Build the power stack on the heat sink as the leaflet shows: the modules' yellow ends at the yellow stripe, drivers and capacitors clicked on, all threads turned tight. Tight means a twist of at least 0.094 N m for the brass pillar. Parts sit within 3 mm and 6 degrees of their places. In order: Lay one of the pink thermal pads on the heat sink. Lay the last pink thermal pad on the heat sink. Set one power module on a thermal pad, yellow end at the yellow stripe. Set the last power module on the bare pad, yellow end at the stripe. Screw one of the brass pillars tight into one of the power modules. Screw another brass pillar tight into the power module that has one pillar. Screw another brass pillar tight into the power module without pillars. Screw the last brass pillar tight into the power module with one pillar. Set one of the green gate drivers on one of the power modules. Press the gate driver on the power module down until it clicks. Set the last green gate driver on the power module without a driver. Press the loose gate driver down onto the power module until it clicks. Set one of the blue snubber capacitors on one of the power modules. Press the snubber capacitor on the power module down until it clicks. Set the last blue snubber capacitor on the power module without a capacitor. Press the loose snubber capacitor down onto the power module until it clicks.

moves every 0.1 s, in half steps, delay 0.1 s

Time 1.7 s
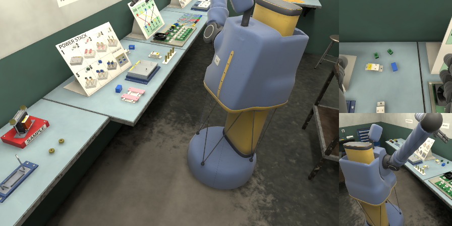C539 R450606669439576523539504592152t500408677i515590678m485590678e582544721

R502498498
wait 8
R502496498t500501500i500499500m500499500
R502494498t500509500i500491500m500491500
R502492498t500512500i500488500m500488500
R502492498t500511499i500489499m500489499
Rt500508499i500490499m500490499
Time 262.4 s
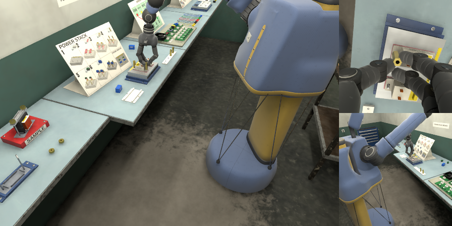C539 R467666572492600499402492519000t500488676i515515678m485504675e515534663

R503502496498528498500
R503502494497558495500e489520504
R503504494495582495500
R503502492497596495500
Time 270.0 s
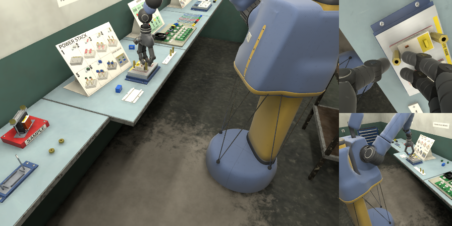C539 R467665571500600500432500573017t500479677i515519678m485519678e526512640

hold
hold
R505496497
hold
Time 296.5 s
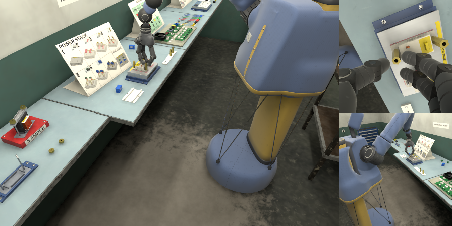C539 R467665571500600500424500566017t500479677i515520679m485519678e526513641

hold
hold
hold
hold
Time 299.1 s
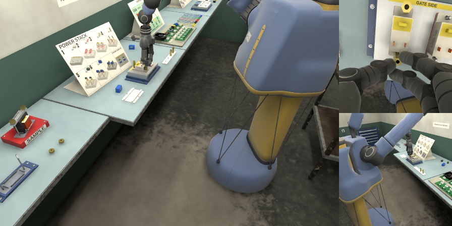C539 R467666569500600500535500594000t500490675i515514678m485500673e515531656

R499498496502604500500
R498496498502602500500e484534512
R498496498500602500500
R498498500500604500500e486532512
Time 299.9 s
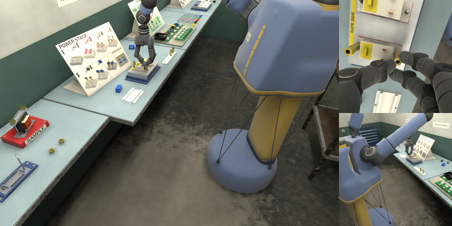C539 R464666568500600500598500481000t500490675i515514678m485499673e509543661

R500496502500604500500
R500496502500602500500e490530511
R500498502502602500500
R502496502502602500500
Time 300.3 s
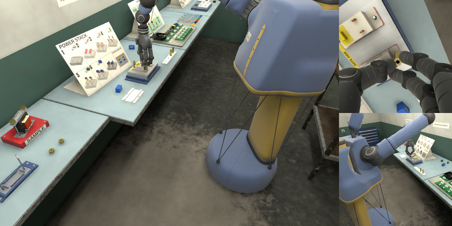C539 R464666570500600500559500419000t500490675i515514678m485499673e508548664

R502496502500602500500e492528513
R502496502500604500500
R504496503500602500500e494524511
R504496503502600500500
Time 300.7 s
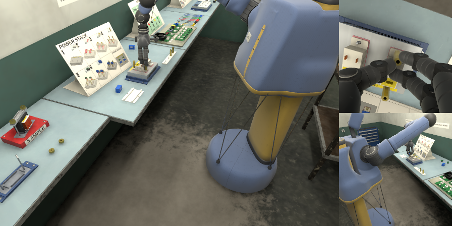C539 R464666571500600500489500401000t500490675i515515678m485499673e506554667

R504496501502600500500t500524487i500476489
R504496501500598500500e494522509
R504496501500588502500e501504506
R502496498502568502500e509476497
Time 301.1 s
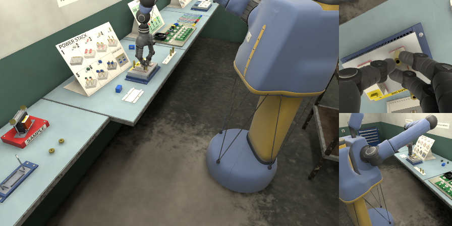C539 R465666572501600500421500439000t500490675i515514678m485499673e505558670

R502496498502550500500e514454486
R500496498500542500500e517448482
R500496498500534500500
R500496500500518500500
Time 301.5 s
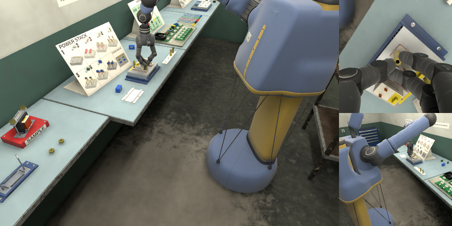C539 R466666572500600500403500476000t500489675i515514678m485499673e508550667

R498496500500506500500
hold
R502498498
hold
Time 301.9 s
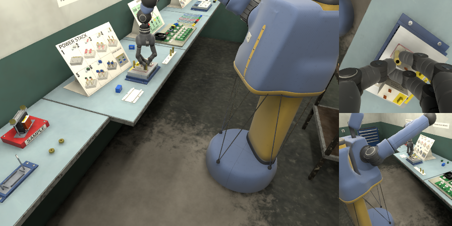C539 R466666572501600500401500484000t500489675i515514678m485499673e508550667

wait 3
R502496498t500520490i500479491m500492496
Rt500509496i500491496m500497498
R500494498t500499500i500501500m500501500
R502492498t500498500i500502500m500502500
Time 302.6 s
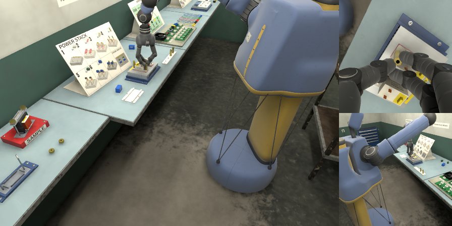C539 R466666572500600499401500483000t500489676i515515678m485499673e508550668

R502490498500500500500t500497500i500503500m500503500
R502486498t500497499i500503499m500504500
R504472501500498502500t500494500i500505500m500512503
R507458507499492504500i500504500m500514503
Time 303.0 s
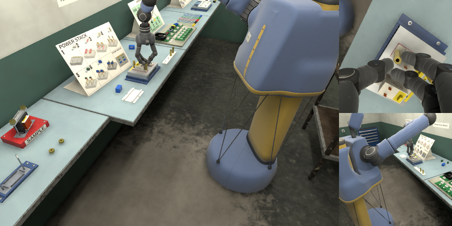C539 R466664572500600499401500483004t500485675i515519678m485503673e509549668

R518454525498472514500t500496501i500500501m500512503
R529460545498450526500i500498500m500508502e551470577
R539472563501434533500t500498501e562474595
R543482572507428533500t500499500m500503501e564486597
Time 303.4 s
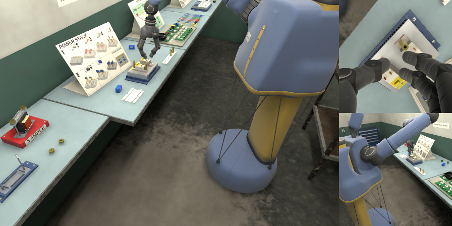C539 R469656579487599497410487459016t500480676i515520678m485517677e516544677

R543492574514424528500t500499500e560498593
R541494573519422523500e558502584
R541498573524420516500e555506577
R543500574527422508500e550510569
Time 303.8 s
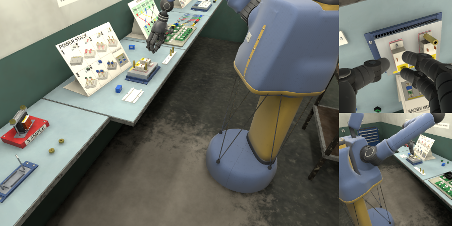C539 R477655594470595495449479417018t500479677i515520678m485519678e529541696

R543504576530422503500e549514564
R540506577532420501500e549516562
R538506577531422499500e549520560
R537508577531422497500e547524560
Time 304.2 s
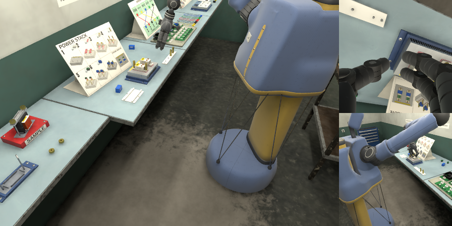C539 R486656611470595497504498400018t500479677i515520678m485519678e540543710

R537512575529422494500e547528560
R537514575528420488500e546530556
R539516573523422481500e544534554
R540520569518426475500e539534549
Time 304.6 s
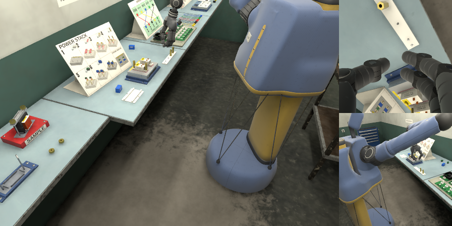C539 R493659627476597500557515419018t500479677i515520678m485519678e550548722

R538528567511428469500e532538541
R533534562507432469500e525540536
R521538546504450476500e509534522
R512540524502472486500e498526512
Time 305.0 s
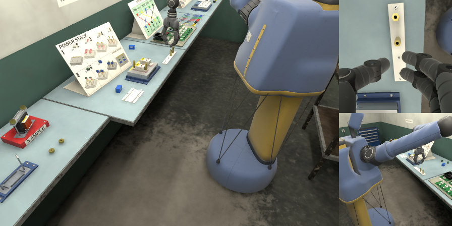C539 R501666641496600500591504458018t500479677i515520678m485519678e557555731

R507526507501488494500
hold
hold
hold
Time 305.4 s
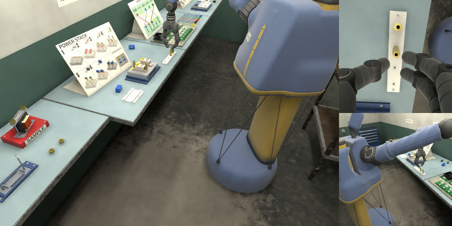C539 R502671643500600500594500466018t500479677i515520678m485519678e557558732

hold
R502508500
R504518501
R504524501
R502522498
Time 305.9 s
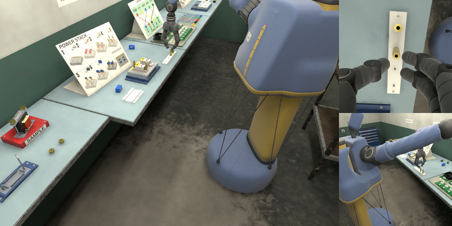C539 R502673644500600500594500466018t500479677i515520678m485519678e557559732

R502518498
R502514498
R502508498
R502502498
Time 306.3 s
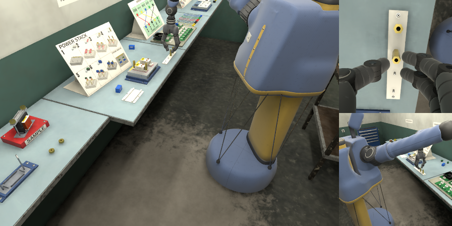C539 R502678644500600500594500466018t500479677i515520678m485519678e555562732

hold
hold
Rt500504500i500496500m500497500
Rt500505500i500495500m500496500
Rt500505500i500495500m500496500
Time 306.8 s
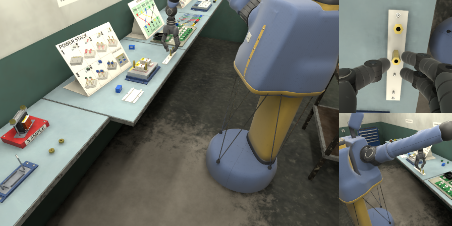C539 R502678644500600500594500466014t500481677i515518678m485518678e555562733

Rt500505500i500495500m500496500
Rt500505500i500495500m500496500
Rt500500499i500500499m500496500
Rt500499499i500500499m500496500
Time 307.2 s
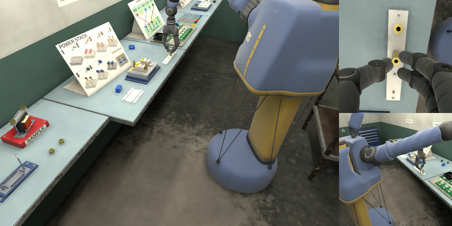C539 R502678644500600500594500466006t500486677i515514679m485513678e555562733

Rm500496500
Rm500496500
Rt500501500m500500499
Rt500505499i500496499m500498499
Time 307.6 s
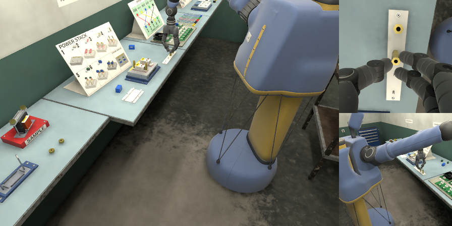C539 R502678644500600500594500466006t500484676i515515678m485509678e555562733

Rt500508497i500493498m500496498
R502494498t500508496i500493497m500495498
R500474498500498500500t500508497i500491497m500495498e508490501
R497454495500492500500e511478498
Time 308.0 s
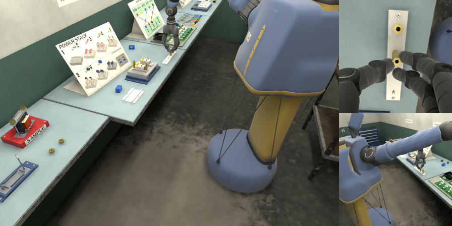C539 R502678644500600500594500466000t500487675i515515678m485505676e555562733

R485440479502466502500t500506498
R469440465502438502500i500490496
R455450452502418502500e468458457
R450460448502408502500e465458454
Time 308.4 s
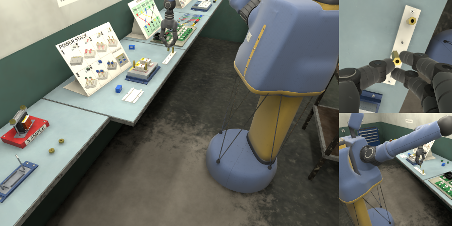C539 R497666639499600500600501496000t500488675i515515678m485503675e554555729

R450468448501404504500e463464452
R450470448501402504500e463468452
R450474446502402502500e462470447
R448476445504402503500e464470448
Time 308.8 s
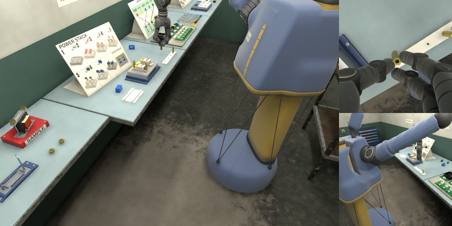C539 R486660628497600500580502561000t500488675i515515678m485503675e546546718

R448478445503402505500e466472446
R450480448503402505500e468474446
R450482446504402503500e466476444
R450484448504402503500e468478444
